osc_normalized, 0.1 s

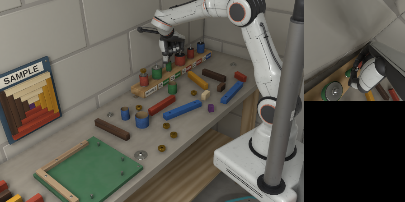R 715 -12 87, 0 0 -100, 61 -79 0, 3, tips 24 48 155, 26 83 157, 9 62 96, -14 59 85, -31 57 78. Base. Camera -517 894 832, 71 -46 -54, -57 -82 -5

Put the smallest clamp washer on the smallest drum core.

[0.002, -0.005, 0.000, 0.000, 0.000, 0.000, 1.00, 0.000, 0.000, 0.000, 0.000, 0.000, 0.000, 0.000, 0.000, 0.000, 0.000, 0.000, 0.000, 0.000, 0.000, 0.000, 0.000, 0.000, 0.000]
